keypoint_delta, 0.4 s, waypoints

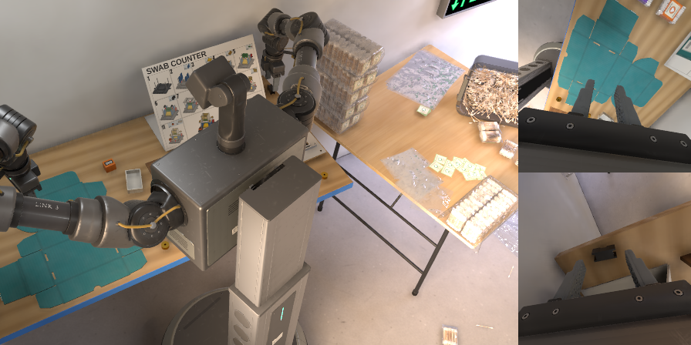R 130 1508 1709, 0 100 0, 36 0 -93, 62. L -526 1244 920, 0 100 0, -69 0 72, 32. Base. Camera 1557, 4 77 64, 100 -5 0

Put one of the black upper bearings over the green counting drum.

R500522500499500501499500501 L500500500 B500500500
